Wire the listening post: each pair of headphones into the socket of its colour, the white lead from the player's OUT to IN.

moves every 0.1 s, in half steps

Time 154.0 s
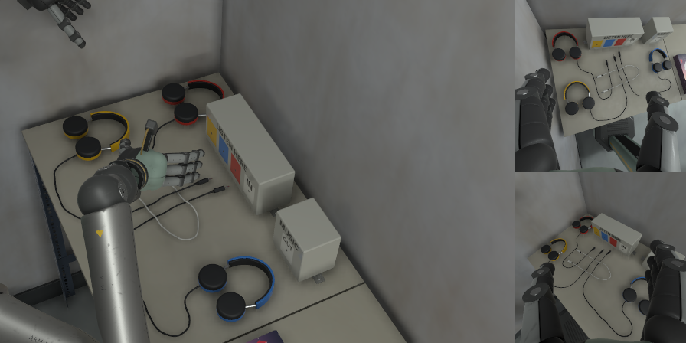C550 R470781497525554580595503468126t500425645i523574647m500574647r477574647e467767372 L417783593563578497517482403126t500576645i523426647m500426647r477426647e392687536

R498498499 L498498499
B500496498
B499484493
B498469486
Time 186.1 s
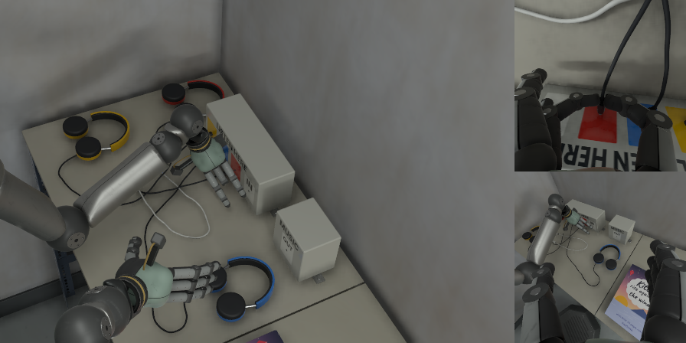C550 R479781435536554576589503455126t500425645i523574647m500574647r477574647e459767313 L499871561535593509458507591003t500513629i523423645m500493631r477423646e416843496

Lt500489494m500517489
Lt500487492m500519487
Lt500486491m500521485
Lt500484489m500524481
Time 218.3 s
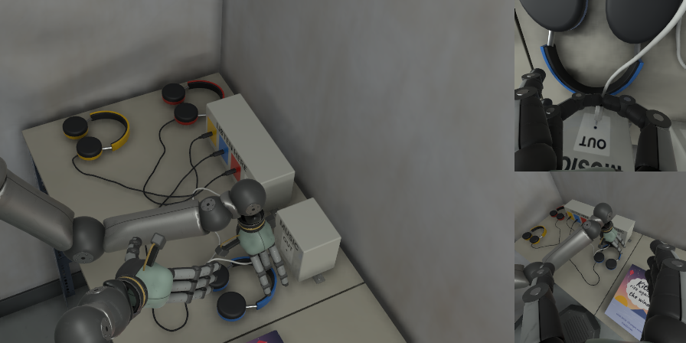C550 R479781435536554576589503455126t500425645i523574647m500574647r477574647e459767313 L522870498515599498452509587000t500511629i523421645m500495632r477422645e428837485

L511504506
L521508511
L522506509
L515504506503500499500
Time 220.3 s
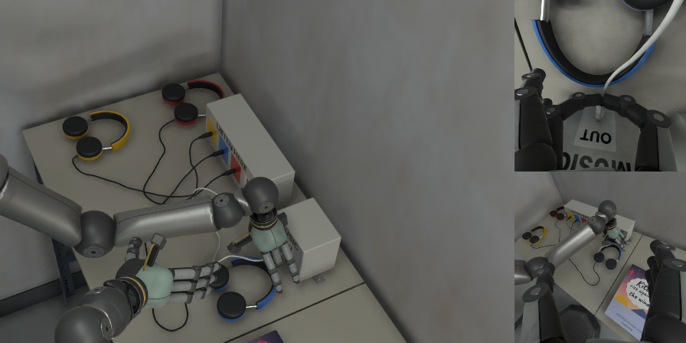C550 R479781435536554576589503455126t500425645i523574647m500574647r477574647e459767313 L529871500515599499452508588000t500511629i523421645m500496632r477422645e433832486

L504494505505514491500
L508492506506514489500
L511494508505512491500t500484489
L511494508502508492500
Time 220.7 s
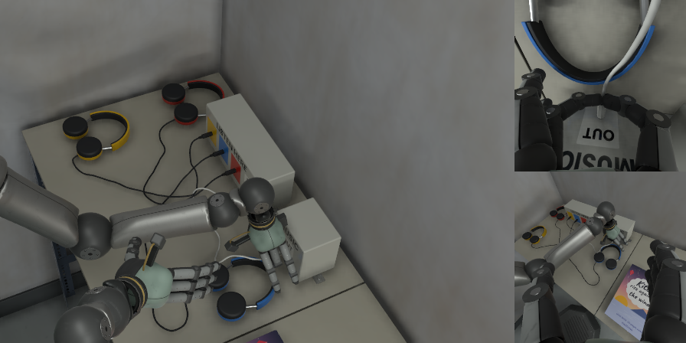C550 R479781435536554576589503455126t500425645i523574647m500574647r477574647e459767313 L530871501520598500461508592000t500512630i523421645m500496632r477422645e431834485

L513492509501504494500
L518492509
L517492511
L515492510
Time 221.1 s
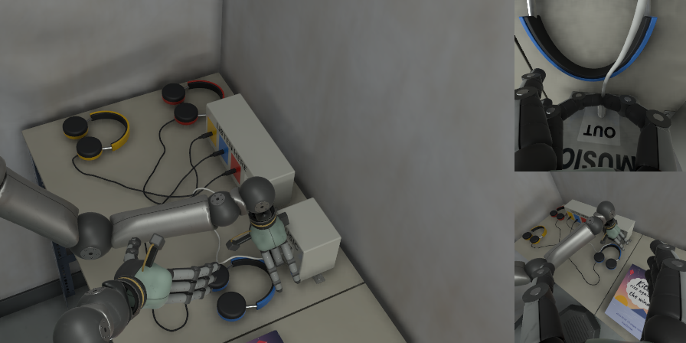C550 R479781435536554576589503455126t500425645i523574647m500574647r477574647e459767313 L531871502522598500463509593000t500512630i523421645m500496632r477422645e432833485

hold
hold
L504494505
L499496502m500525480
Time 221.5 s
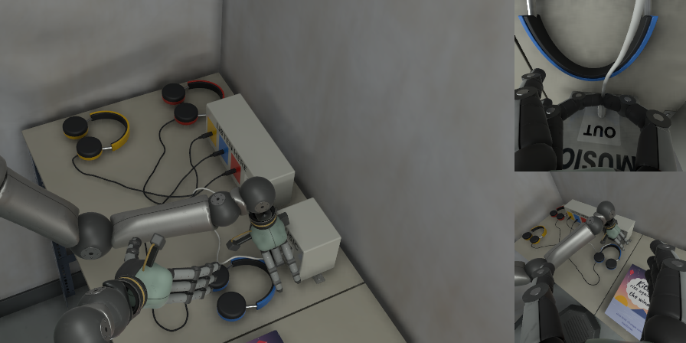C550 R479781435536554576589503455126t500425645i523574647m500574647r477574647e459767313 L531871502522598500463509593000t500512630i523421645m500496632r477422645e432833485

L496496500501502498500t500489492i500494497m500517486r500494497
L494498499t500499497i500484490m500501495r500483490
L494498499t500507500i500483489m500488499r500482489
Lt500508500i500487491m500486499
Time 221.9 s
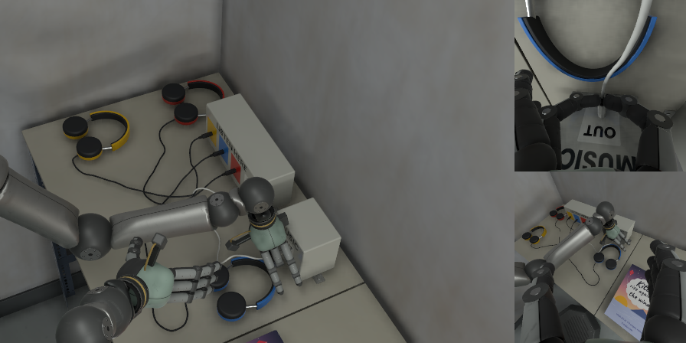C550 R479781435536554576589503455126t500425645i523574647m500574647r477574647e459767313 L531871502522597500464508593002t500513629i523409638m500493630r477409638e431834485

Lt500508501i500489491m500486501r500489491
Lt500504500i500492494m500494501r500492493
Lm500499500r500494495
Lm500501500
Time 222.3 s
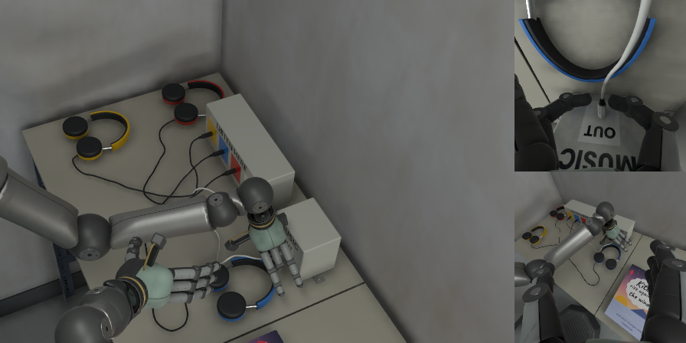C550 R479781435536554576589503455126t500425645i523574647m500574647r477574647e459767313 L530871502522597500464508593020t500519629i523397629m500481631r477398630e431834485

L496496500
L492486498
L487474495t500501500m500498500
L480462492501500498500t500505500m500495500
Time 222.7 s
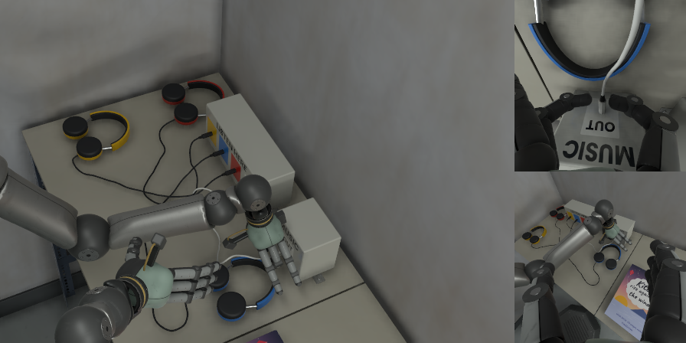C550 R479781435536554576589503455126t500425645i523574647m500574647r477574647e459767313 L529867501523597500464508593021t500520629i523397629m500481631r477397629e430835485

L469456486502498496500t500508500m500492500
L457452482504498493500t500511501m500489500
L447450477506500489500t500510500m500491500e463526515
L436448471506500488500
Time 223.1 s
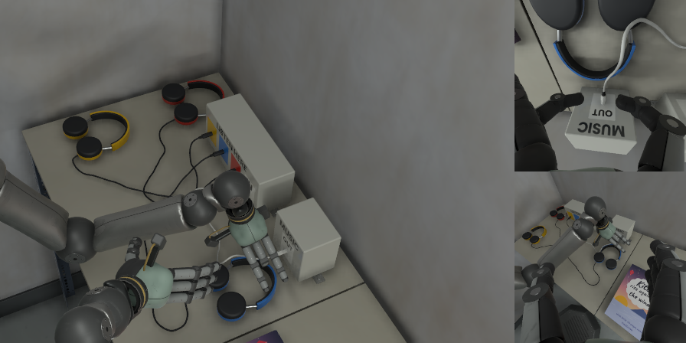C550 R479781435536554576589503455126t500425645i523574647m500574647r477574647e459767313 L519857496529596504464507593042t500530629i523397629m500471631r477397629e423840487

L429450467506498488500
L433454469506498488500
L441460474508500489500
L454470480506500492500
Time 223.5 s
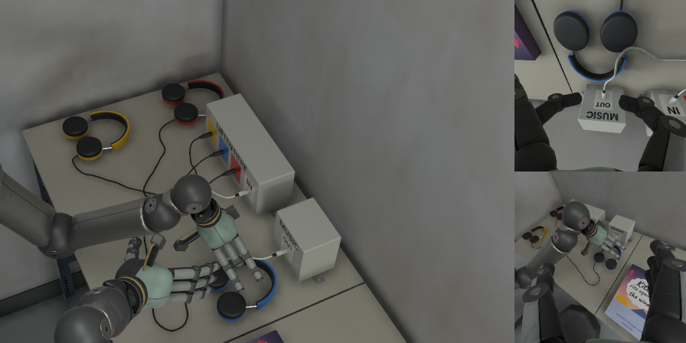C550 R479781435536554576589503455126t500425645i523574647m500574647r477574647e459767313 L506847490538592510464505593046t500533629i523397629m500469631r477397629e412845493

L466478487503500495500
L483488493
hold
hold
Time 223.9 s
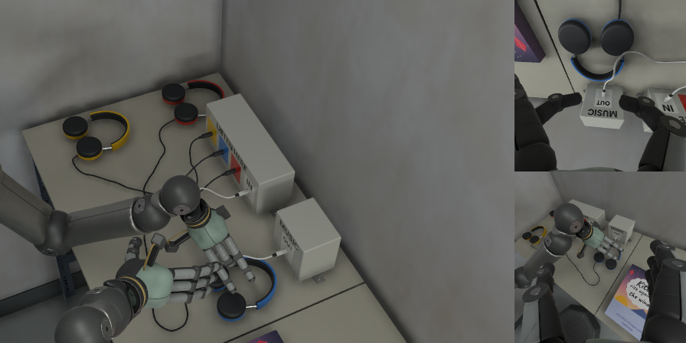C550 R479781435536554576589503455126t500425645i523574647m500574647r477574647e459767313 L503845488540591511464505593046t500533629i523397629m500469631r477397629e410846496

hold
L497498501
hold
hold
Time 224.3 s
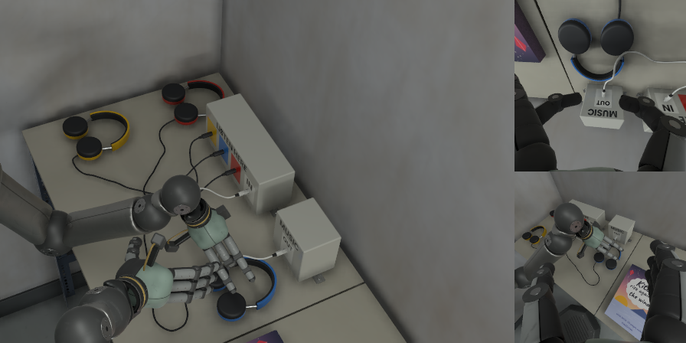C550 R479781435536554576589503455126t500425645i523574647m500574647r477574647e459767313 L503845488540591510464505593046t500533629i523397629m500469631r477397629e410846495

hold
hold
hold
hold
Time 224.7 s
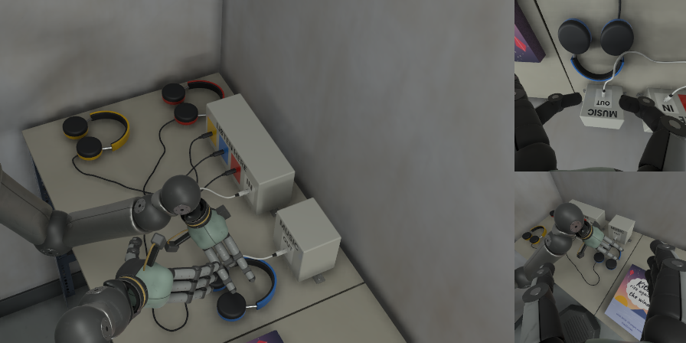C550 R479781435536554576589503455126t500425645i523574647m500574647r477574647e459767313 L503845488539591510464505593046t500533629i523397629m500469631r477397629e410846495

done
